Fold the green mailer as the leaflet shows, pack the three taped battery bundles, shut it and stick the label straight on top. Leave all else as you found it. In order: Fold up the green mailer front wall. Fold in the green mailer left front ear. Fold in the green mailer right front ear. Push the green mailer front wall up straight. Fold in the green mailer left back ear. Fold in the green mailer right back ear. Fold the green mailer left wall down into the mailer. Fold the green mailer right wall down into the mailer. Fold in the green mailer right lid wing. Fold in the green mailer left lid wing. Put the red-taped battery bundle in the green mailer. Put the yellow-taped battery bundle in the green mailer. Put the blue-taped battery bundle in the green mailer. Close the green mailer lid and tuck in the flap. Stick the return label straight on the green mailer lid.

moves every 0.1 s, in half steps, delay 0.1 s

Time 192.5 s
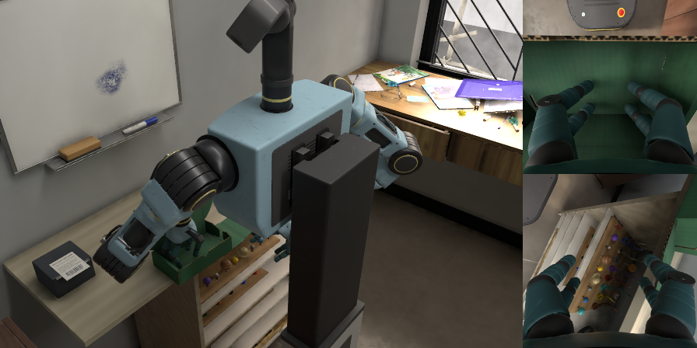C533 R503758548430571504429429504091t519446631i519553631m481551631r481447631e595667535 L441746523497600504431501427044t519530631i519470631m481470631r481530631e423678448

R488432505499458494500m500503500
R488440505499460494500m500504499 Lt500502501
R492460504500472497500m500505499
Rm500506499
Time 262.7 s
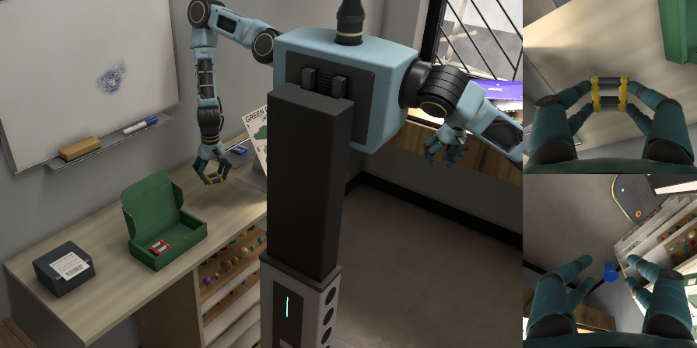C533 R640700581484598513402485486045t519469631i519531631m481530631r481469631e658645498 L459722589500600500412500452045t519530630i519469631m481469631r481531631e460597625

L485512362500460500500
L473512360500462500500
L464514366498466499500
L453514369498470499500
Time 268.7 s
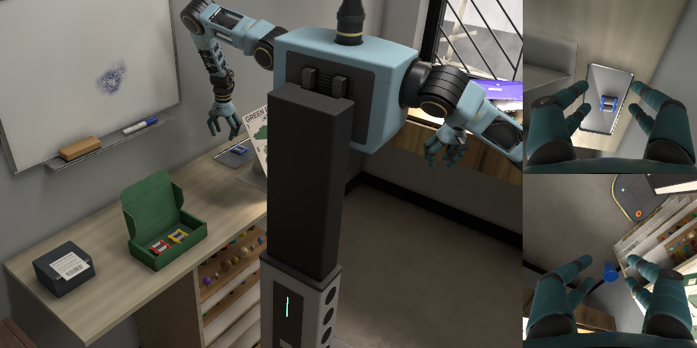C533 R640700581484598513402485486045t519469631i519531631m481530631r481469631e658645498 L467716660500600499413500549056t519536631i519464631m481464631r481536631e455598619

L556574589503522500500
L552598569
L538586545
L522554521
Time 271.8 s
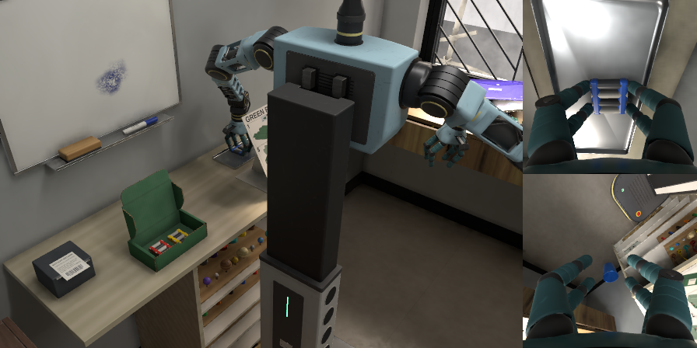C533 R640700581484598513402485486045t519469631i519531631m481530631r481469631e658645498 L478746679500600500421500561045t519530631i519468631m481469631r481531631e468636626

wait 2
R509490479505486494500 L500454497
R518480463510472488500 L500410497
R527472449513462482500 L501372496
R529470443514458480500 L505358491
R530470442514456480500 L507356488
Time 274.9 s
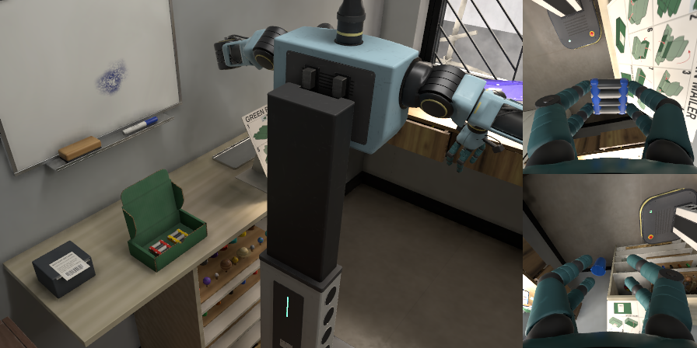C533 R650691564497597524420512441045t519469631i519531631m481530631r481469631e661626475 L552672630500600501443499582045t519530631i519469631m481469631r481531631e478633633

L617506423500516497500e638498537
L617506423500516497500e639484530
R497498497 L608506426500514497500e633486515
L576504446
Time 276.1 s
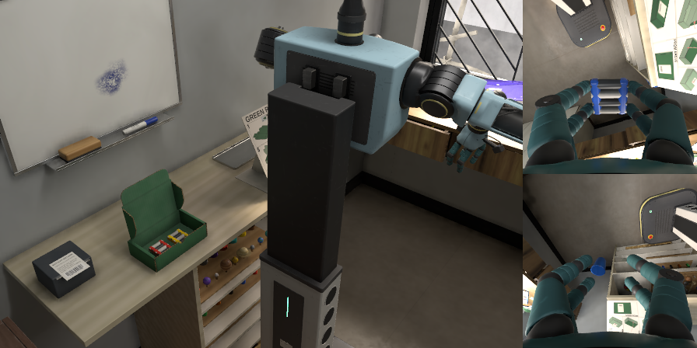C533 R650691564496597524420512441045t519469631i519531631m481530631r481469631e661626475 L582674611499600501454499589045t519530631i519469631m481469631r481531631e513635640

B465496545
B455494558
B448493567
B444493572
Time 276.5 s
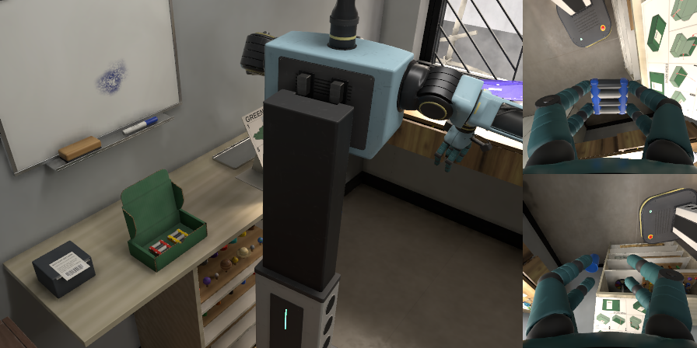C533 R638691565494597524428512431045t519469631i519531631m481530631r481469631e659625478 L564674604499600500443499582045t519530631i519469631m481469631r481531631e493635624

B444492573
B446492571
B452493564
B459495553
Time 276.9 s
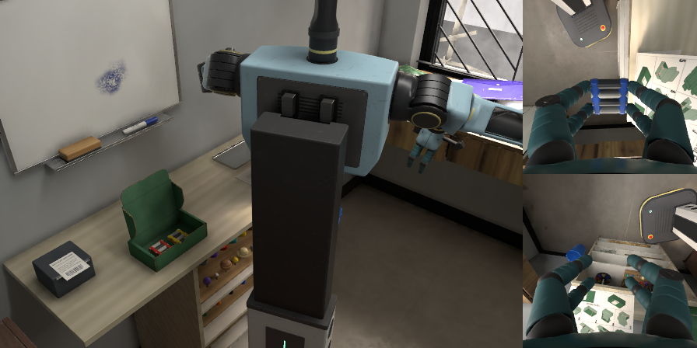C533 R616690563489597522444512418045t519469631i519531631m481530631r481469631e655626483 L536674585500600500427499569045t519530631i519469631m481469631r481531631e462635591

B469496540
B481498525
B493500511
B499501507
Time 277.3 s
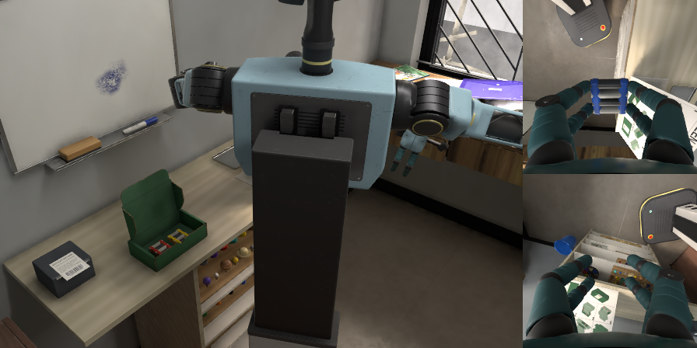C533 R604690559486597521455513412045t519469631i519531631m481530631r481469631e653626486 L522673571500600501419499559045t519530631i519469631m481469631r481531631e448635568

B500502513
B499503523
B498505533
B497506542
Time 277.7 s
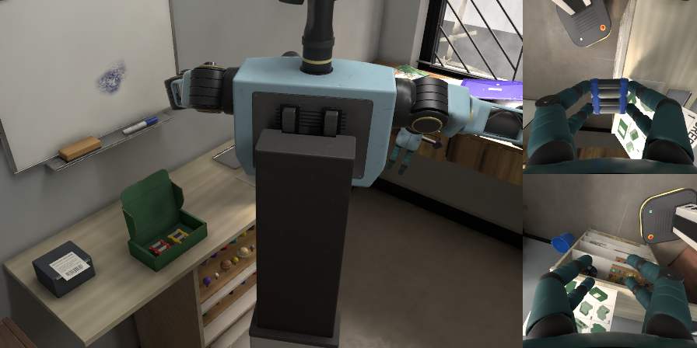C533 R601691564485597519458512410045t519469631i519531631m481530631r481469631e652626490 L518674573499600500417499556045t519530631i519469631m481469631r481531631e444635565

B497507550
B496508557
B496509564
B495510570
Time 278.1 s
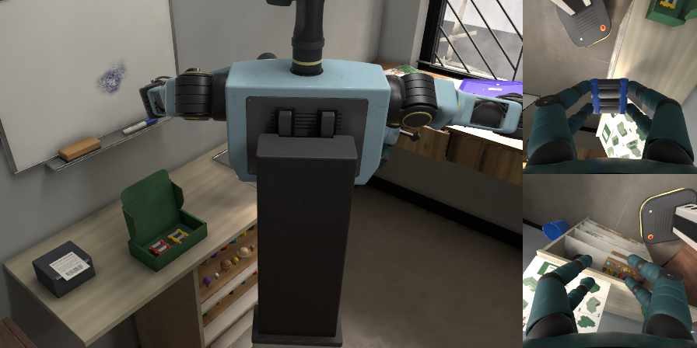C533 R585691572483597518471512405045t519469631i519531631m481530631r481469631e646626507 L502674569499600500410499544045t519530631i519469631m481469631r481531631e429635552

B495510575
B495511579
B495511582
B494511584
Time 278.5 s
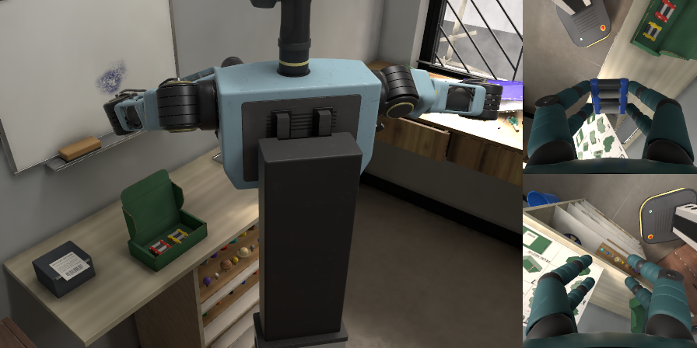C533 R559691582479597513492512401045t519469631i519531631m481530631r481469631e633625531 L479674561499600500403499523045t519530631i519469631m481469631r481531631e411635528

B494512584
B494512584
B494511583
B494511581
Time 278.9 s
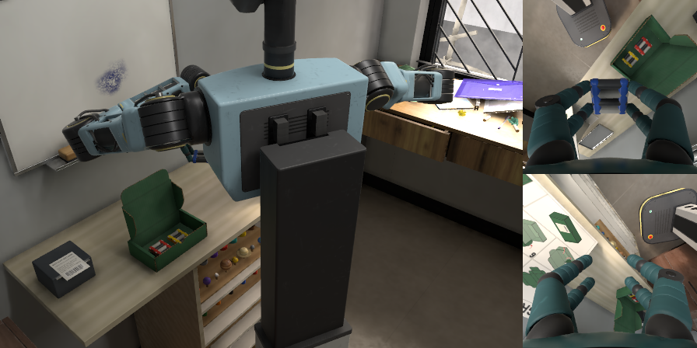C533 R528691585477597508517512402045t519469631i519531631m481530631r481469631e611626554 L455674545499600500400499499045t519530631i519469631m481469631r481531631e398635497

B495511577
B496510572
B496509567
B496508561
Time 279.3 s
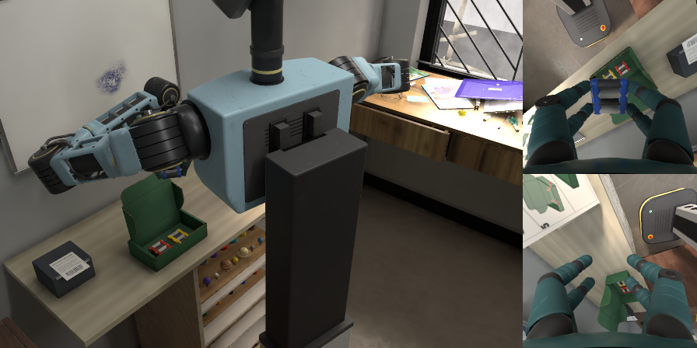C533 R499691581476597503539512409045t519469631i519531631m481530631r481469631e587626571 L437674526499600500403499476045t519530631i519469631m481469631r481531631e392635467

B496507554
B497506546
B498506537
B498505528
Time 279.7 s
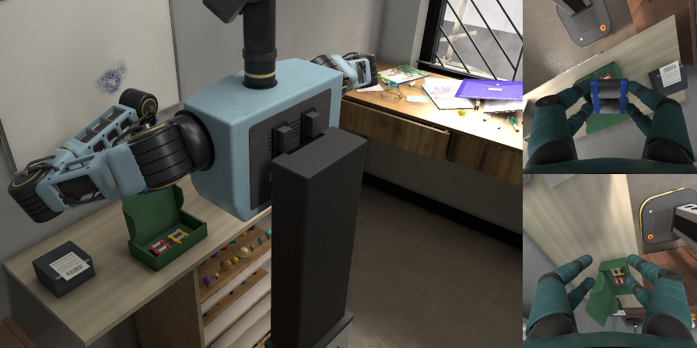C533 R479691575476597499553512416045t519469631i519531631m481530631r481469631e568626579 L427674510499600500408499461045t519530631i519469631m481469631r481531631e393635444

B499503520
B499501511
hold
hold
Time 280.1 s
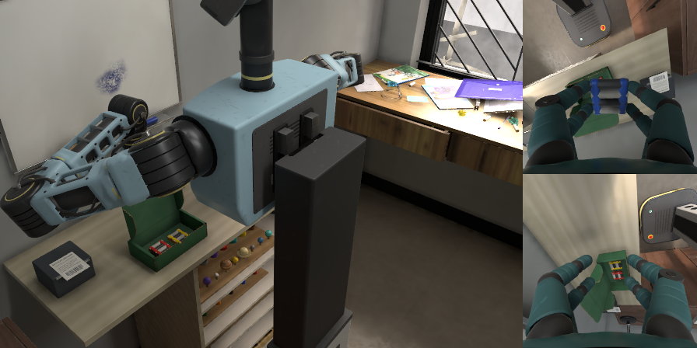C533 R471691571476597497558512420045t519469631i519531631m481530631r481469631e560626581 L424674503499600500411499455045t519530631i519469631m481469631r481531631e394635436

hold
hold
hold
hold
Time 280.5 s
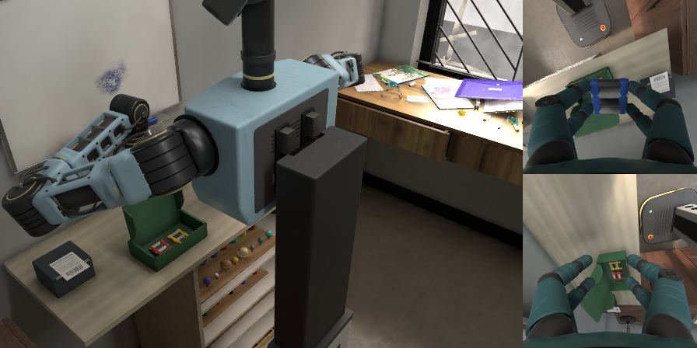C533 R472691572476597497558512420045t519469631i519531631m481530631r481469631e561626581 L424674504499600499411499455045t519530631i519469631m481469631r481531631e394635436

R500502497 L500502497
R501514498e497518500 L503514497e500516500
R503532497e499534502 L503532497e500532500
R503550497e500550500 L503550497e500550500
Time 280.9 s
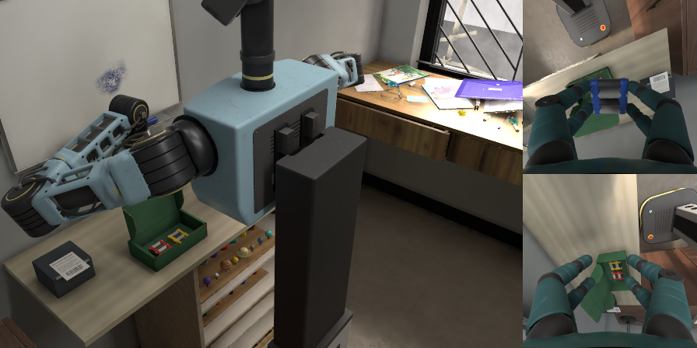C533 R472691571476597497558512420045t519469631i519531631m481530631r481469631e561626581 L424674504499600500411499455045t519530631i519469631m481469631r481531631e394635436

R501562498e498560499 L500562497e501558498
R500564497e497562500 L500564497e501558498
R500560497e497560500 L500560497e500558500
R501556498e497560500 L503558497e500558500
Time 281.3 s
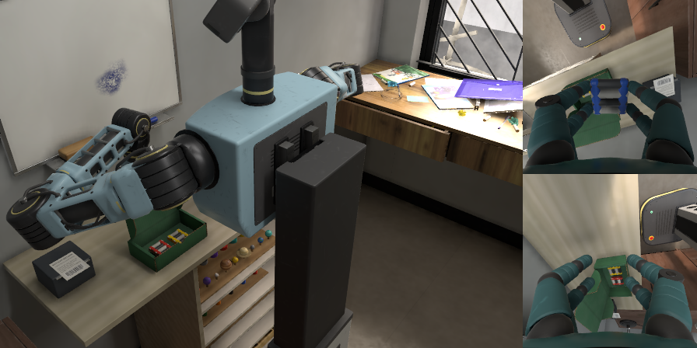C533 R472701571476597497558512420045t519469631i519531631m481530631r481469631e561635581 L424684504499600499411499455045t519530631i519469631m481469631r481531631e394644435

R503556497e500560500 L503556497t500486497i500525493r500475492e500558500
R503556497e500558500 L503554497e500556500
R501554498e497556500 L501552498e500554500
R501550498e497554500 L500550497e500552500
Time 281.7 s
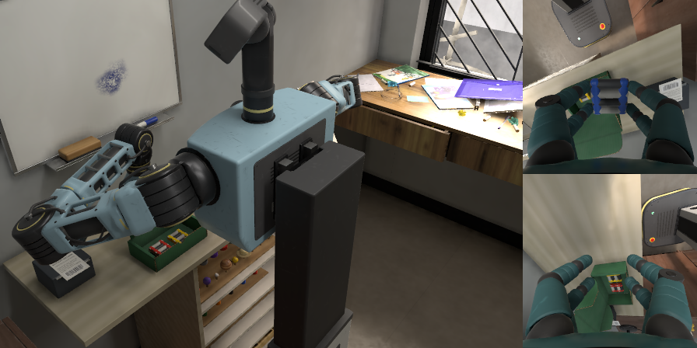C533 R472710571476597497558512420045t519469631i519531631m481530631r481469631e561644581 L424693504499600500411499455045t519530631i519468631m481469631r481531631e394653435

R501544498e499552502 L500546497e499550502
R500532497e499544502 L500534497e497542503
hold
hold
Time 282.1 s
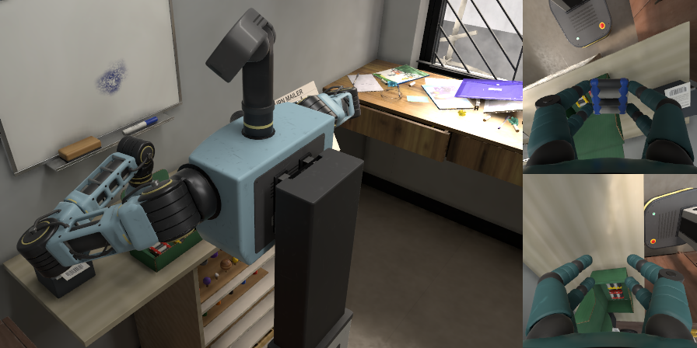C533 R472718572476597497558512420045t519469631i519531631m481530631r481469631e561652581 L424701504499600499411499455045t519530631i519468631m481469631r481531631e394662436

hold
hold
L510524532500486500500
L517548567500474500500
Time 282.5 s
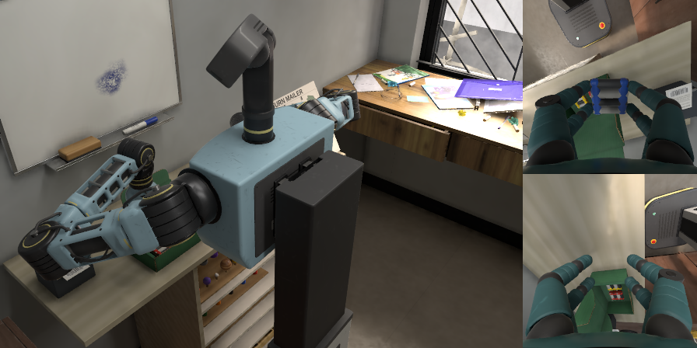C533 R472719571476597497558512420045t519469631i519531631m481530631r481469631e561654581 L424702504499600500411499455045t519530631i519468631m481469631r481531631e394663436

R501500498 L527568596500462500500
L529576605502458501500
L529578605503458500500
L526580603504460501500
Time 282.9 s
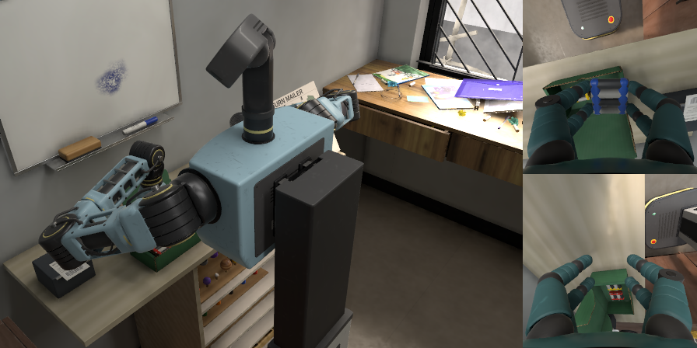C533 R472719572476597497558512420045t519469631i519531631m481530631r481469631e561654581 L428713519500600498422499438045t519530631i519468631m481469631r481531631e398667448

L516586594504466501500
L503596583504474501500
L494602563
L489602541
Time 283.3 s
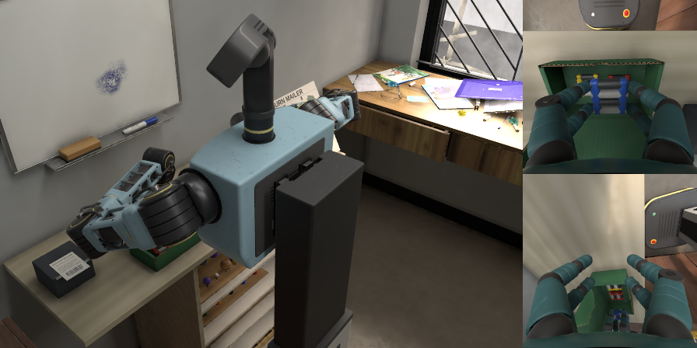C533 R472719572476597497558512419045t519469631i519531631m481530631r481469631e561654581 L430728535500600498435499424045t519530631i519468631m481469631r481531631e407672461

L492584519
L496558505
L498532499
hold
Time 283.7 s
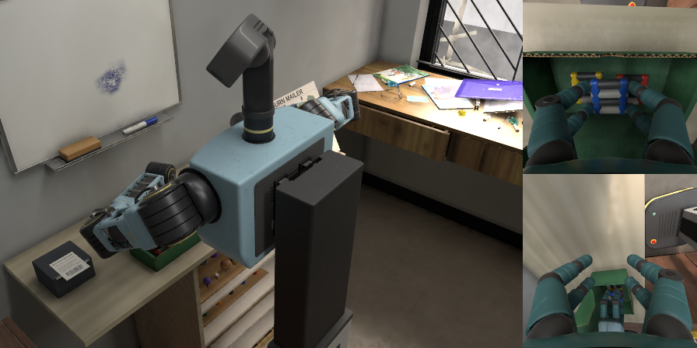C533 R472719572476597497558512420045t519469631i519531631m481530631r481469631e561654581 L428741539500600499436499423045t519530631i519468631m481469631r481531631e412676464

hold
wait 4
L501498496
L499498494
hold
